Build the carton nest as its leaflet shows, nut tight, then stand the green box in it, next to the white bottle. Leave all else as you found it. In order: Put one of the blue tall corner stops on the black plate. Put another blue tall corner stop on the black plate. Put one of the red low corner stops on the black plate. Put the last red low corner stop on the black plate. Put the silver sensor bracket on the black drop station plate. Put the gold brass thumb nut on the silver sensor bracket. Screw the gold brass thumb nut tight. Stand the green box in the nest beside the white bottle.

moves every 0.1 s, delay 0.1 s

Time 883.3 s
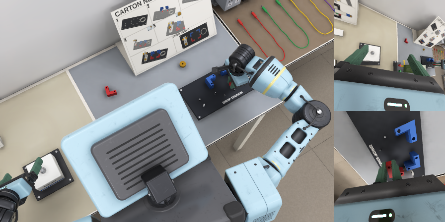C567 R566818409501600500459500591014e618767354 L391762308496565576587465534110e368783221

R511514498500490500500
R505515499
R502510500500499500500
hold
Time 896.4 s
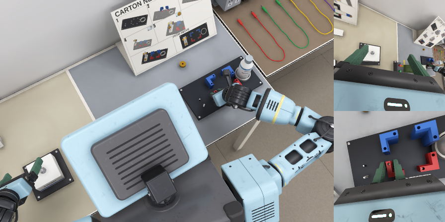C567 R550826404473585545585499553024e630768340 L391762308496565576587465534110e368783221

R485468477497512500506
R478471473497516500500
R476476471497518500507
R475480471496519499500
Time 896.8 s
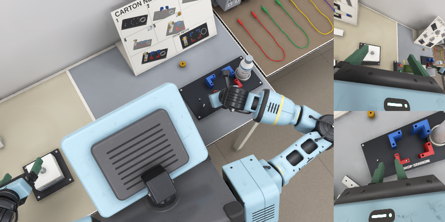C567 R545812394480587546592501538030e628768343 L391762308496565576587465534110e368783221

R474483471496519499506e462509540
R473486471496519500500
R474488470496519500503e454502538
R474491470496518500500e451494535
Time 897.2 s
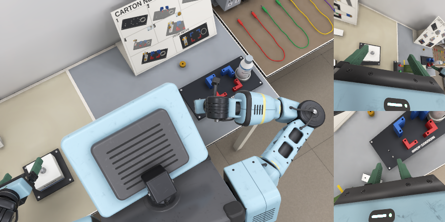C567 R534805382493589545599502511042e613772358 L391762308496565576587465534110e368783221

R474493470496518500500e448486531
R474496470496519500500e447480527
R475499471496518500500e451479522
R478505475496516500500e457481515
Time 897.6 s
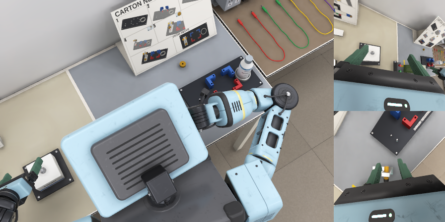C567 R523801368505591540599502483045e591766371 L391762308496565576587465534110e368783221

R482512481497514500500e468482510
R491516490498508500500e484487504
R498517499499503500500e497492500
R501511502
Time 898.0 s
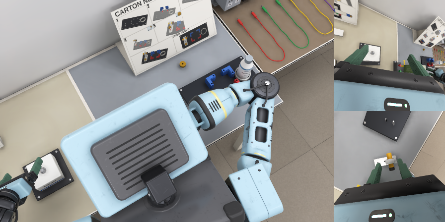C567 R516806360513593535594500465045e577759376 L391762308496565576587465534110e368783221

hold
hold
hold
hold
R501511501e503499500
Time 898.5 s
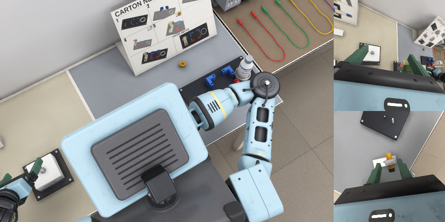C567 R516808361513593535593500464045e578758376 L391762308496565576587465534110e368783221

R501521503e504499500
R501524504e504504500
R502523504e503510499
R502522504e503513499
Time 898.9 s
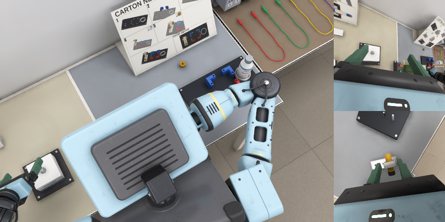C567 R517815362513593535593500464045e579759376 L391762308496565576587465534110e368783221

R502521505e504512499
R501519505e503511499
R501515504e503508499
R501509501e501505499
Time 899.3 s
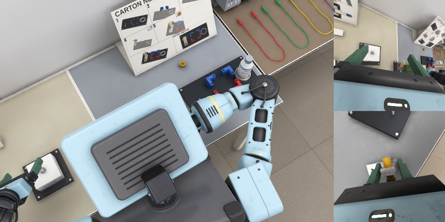C567 R517825364513593535593500464045e580764375 L391762308496565576587465534110e368783221

Re501501500
R500500500
R500500500500500500460
R500500500500500500460
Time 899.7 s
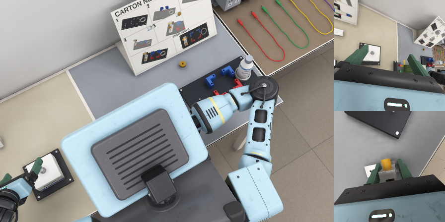C567 R518827364513593535593500464045e580765375 L391762308496565576587465534110e368783221

R500500500500500500461
hold
hold
hold
R500486501500498500500
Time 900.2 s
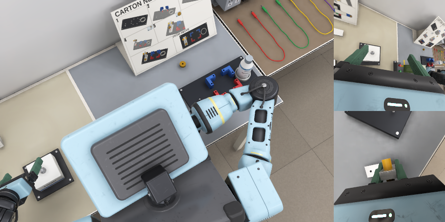C567 R518827364513593535593500464029e580765375 L391762308496565576587465534110e368783221

R500474502500496500500
R501477506500490500500
R502487509500484500500
R502492512500482500500
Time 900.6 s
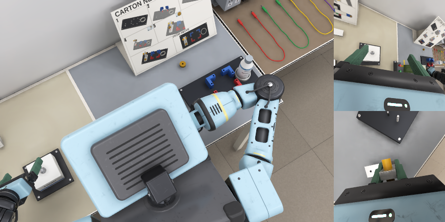C567 R518819365511593536596500472029e583761375 L391762308496565576587465534110e368783221

R501494512500481500500e521491493
R501495511500481500500
R501495510500481500500
R502495511501481501500
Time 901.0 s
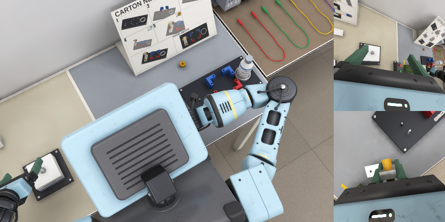C567 R518817371499593537600500503029e592758372 L391762308496565576587464534110e368783221

R502496511501481501500
R502496510500481500500
R501496510500480500500
R501496510500480500500
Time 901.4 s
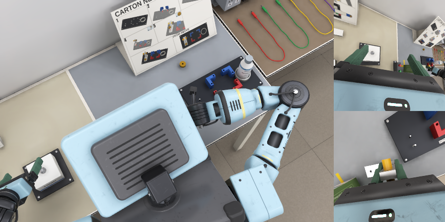C567 R519815375490593536596500528029e601758367 L391762308496565576587465534110e368783221

R502496510500481500500e515496490
R502496511500481500500
R502497510500481500500
R502497510501481500500
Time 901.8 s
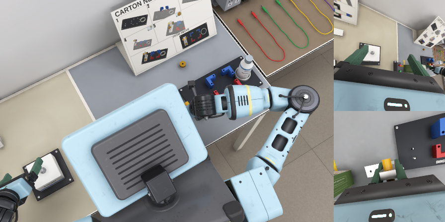C567 R520814380479593530582500558029e608757363 L391762308496565576587464534110e367783221

R502498509500481500500
R502497510500481500500
R503498510500481500500e506498494
R503498509500481500500e505497495
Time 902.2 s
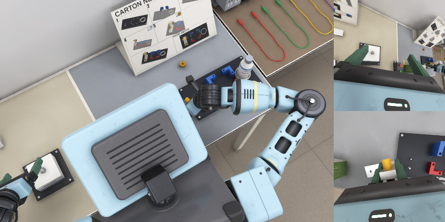C567 R520813384471593523562500578029e612758360 L391762308496565576587464534110e367783221

R502498509501481500500
R502499509501481500500
R503499509500480500500
R503499509500480500500
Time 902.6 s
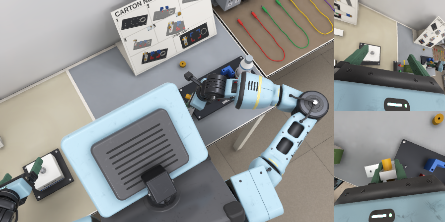C567 R521812388466593515541500591029e614757358 L391762308496565576587465534110e368783221

R503499510500481500500
R503499509500481500500
R503499509500481500500
R503499509500481500500
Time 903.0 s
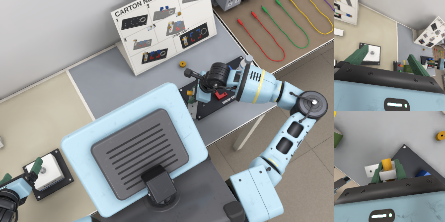C567 R523812392463593503509500600029e614758359 L391762308496565576587465534110e368783221

R503500509500481500500
R504500509501480500500e492498506
R504500509501480500500
R504500509500481500500
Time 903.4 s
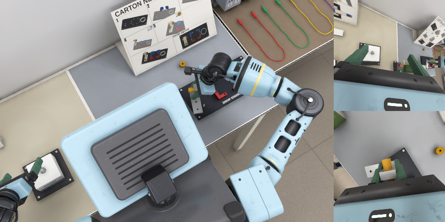C567 R524812396463593494483500599029e611759361 L391762308496565576587465534110e368783221

R504501509500481499500
R503501509500482499500
R503502508500484500500
R502509505500490500500
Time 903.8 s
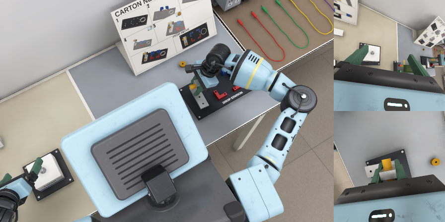C567 R526813400467593482453500589029e606759364 L391762308496565576587465534110e368783221

R501514502500496500500
R501511500
hold
R500499500
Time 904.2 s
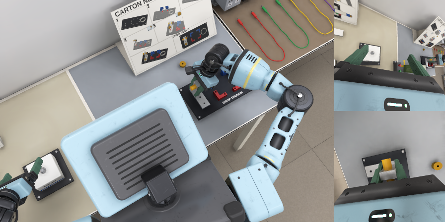C567 R526817401468593480448500585029e604761365 L391762308496565576587465534110e368783221

hold
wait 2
R501502501
R501504502
R500506501
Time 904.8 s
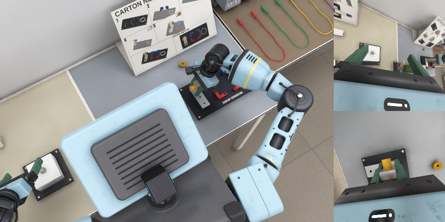C567 R526818402468593480448500585029e605761365 L391762308496565576587465534110e368783221

R500507500
R500509500
R500509500
R500509500
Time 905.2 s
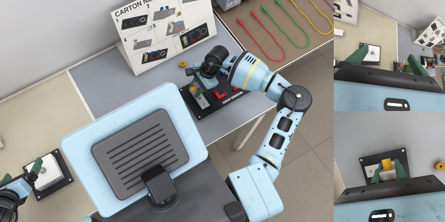C567 R526822402468593480448500585029e604763365 L391762308496565576587465534110e368783221

R500509500
R500506500
hold
R500501500501500500500
hold
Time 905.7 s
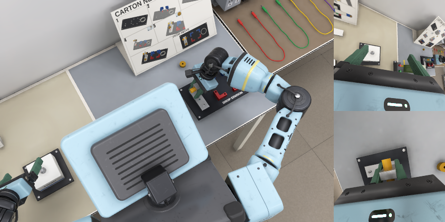C567 R526824402468593480448500585029e604764365 L391762308496565576587465534110e368783221

hold
R500499500500500500500
hold
hold
hold
R500500500500500500510
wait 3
